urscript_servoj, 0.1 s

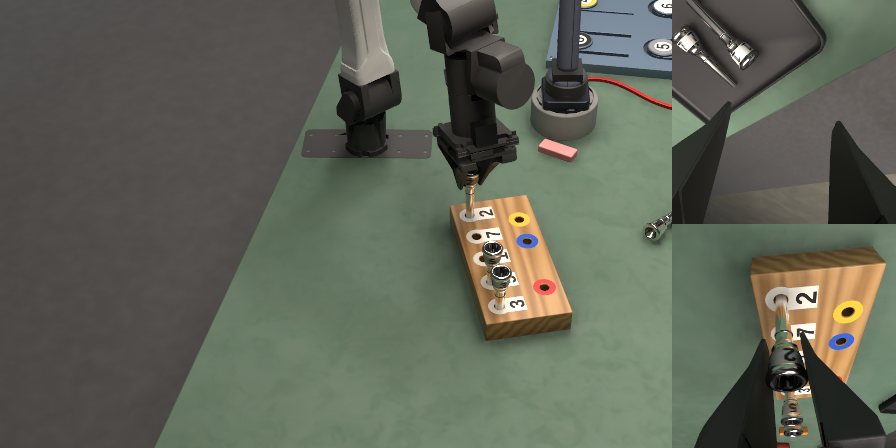R joints 39 -9 118 56 94 18, 254 -142 94, 24 10 -96, -35 94 1, 25. L joints -13 -7 116 52 77 15, 341 315 106, 36 -15 -92, -39 88 -29, 75. Camera 1418 -136 1068, -73 -12 -67, -10 99 -7
servoj([0.6808, -0.1617, 2.0677, 0.9799, 1.6475, 0.3134]) # right
rq_move(172) # right
servoj([-0.2310, -0.1221, 2.0252, 0.9024, 1.3441, 0.2650]) # left
rq_move(0) # left

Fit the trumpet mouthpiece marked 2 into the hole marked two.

servoj([0.6808, -0.1617, 2.0755, 0.9738, 1.6475, 0.3134]) # right
rq_move(206) # right
